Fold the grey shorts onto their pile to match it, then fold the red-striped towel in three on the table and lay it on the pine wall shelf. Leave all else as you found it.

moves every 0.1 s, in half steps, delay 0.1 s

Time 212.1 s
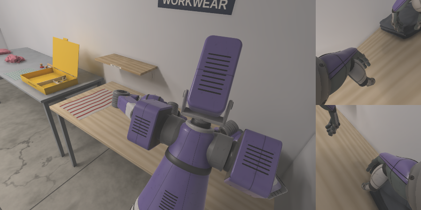C532 R601675436500600500520500598041t515519624i521574625m504575625r487575621e638661359 L551674458500600500430500429043t515482624i521424625m504424625r488425622e459618450

B499513500
B498514499
B498516499
B498517500
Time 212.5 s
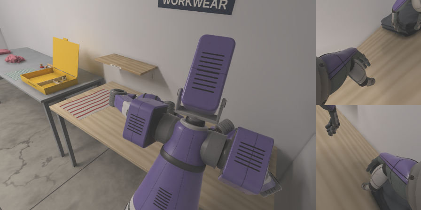C532 R596675438500600500520500598041t515519624i521574625m504575625r487575621e634661361 L546674461500600500430500429043t515482624i521424625m504424625r488425622e454618452

B498518500
B498519500
B498520500
B498522500
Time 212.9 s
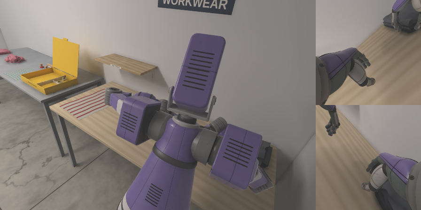C532 R589675441500600500520500598041t515519624i521574625m504575625r487575621e627661364 L539674464500600500430500429043t515482624i521424625m504424625r488425622e447618455

B498523499
L498500501 B498524499
B497526499
B497527500
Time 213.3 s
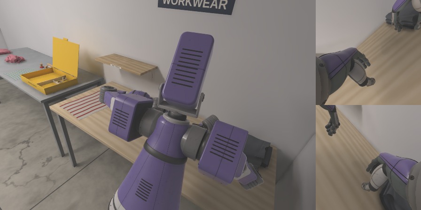C532 R580675445500600500520500598041t515519624i521574625m504575625r487575621e618661367 L530674468500600500430500429043t515482624i521424625m504424625r488425622e438618460

B497528500
B497529500
B497531499
B497532499
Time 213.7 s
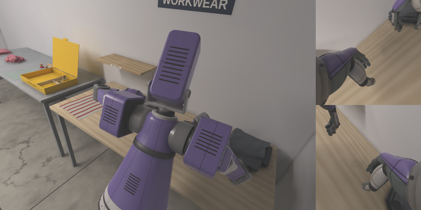C532 R569675450500600500520500598041t515519624i521574625m504575625r487575621e607661372 L519674473500600500430500429043t515482624i521424625m504424625r488425622e428618464

B496533500
B496532500
B496533499
B496535499
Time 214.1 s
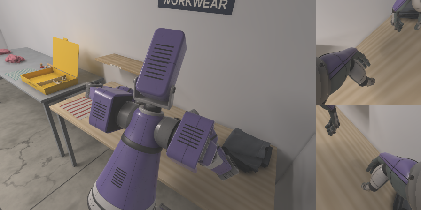C532 R557675456500600500520500598041t515519624i521574625m504575625r487575621e595661378 L506674478500600500430500429043t515482624i521424625m504424625r488425622e415618470

B496536500
B497536500
B497537499
B496538499
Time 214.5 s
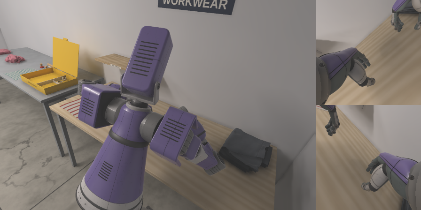C532 R543675462500600500521500598041t515519624i521574625m504575625r487575621e581661384 L493674485500600500430500429043t515482624i521424625m504424625r488425622e402618477

B496538499
B496540500
B496540500
B495541499
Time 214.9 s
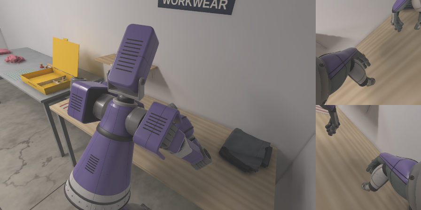C532 R528675469500600500521500598041t515519624i521574625m504575625r487575621e566661390 L478674492500600500429500429043t515482624i521424625m504424625r488425622e387618484

B495540499
B495541499
B496541500
B496542499
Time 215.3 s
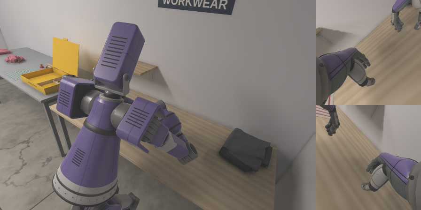C532 R512675476500600500521500598041t515519624i521574625m504575625r487575621e550661397 L462674499500600500429500429043t515482624i521424625m504424625r488425622e371618491

B496543499
B496542499
B495543500
B495542500
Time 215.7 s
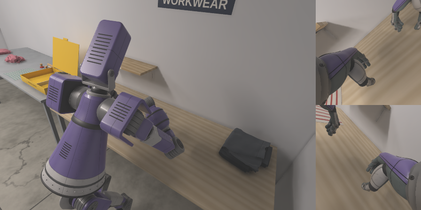C532 R496675483500600500521500598041t515519624i521574625m504575625r487575621e534661405 L446674506500600500429500429043t515482624i521424625m504424625r488425622e356618499

B495543499
B496542499
B496544499
B496543499
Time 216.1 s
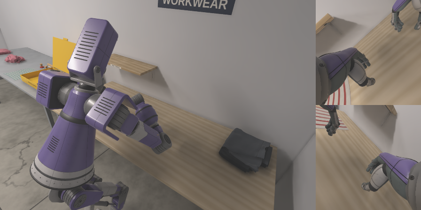C532 R480675491500600500521500598041t515519624i521574625m504575625r487575621e518661412 L430674514500600500429500430043t515482624i521424625m504424625r488425622e339618506

B495543499
B495542500
B495542500
B496542499
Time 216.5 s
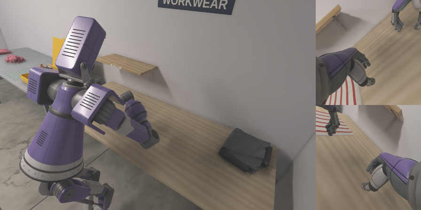C532 R464675498500600500522500598041t515519624i521574625m504575625r487575621e501661419 L414674521500600500429500430043t515482624i521424625m504424625r488425622e323618514

B496542499
B496542499
B496541500
B495540500
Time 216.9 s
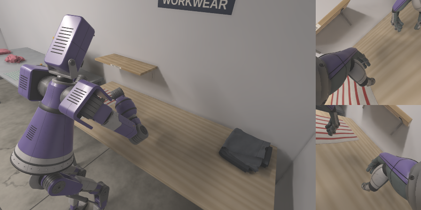C532 R448675506500600500522500598041t515519624i521574625m504575625r487575621e485661427 L398674529500600500429500430043t515482624i521424625m504424625r488425622e307618522

B495539499
B496539499
B496538499
B496538500
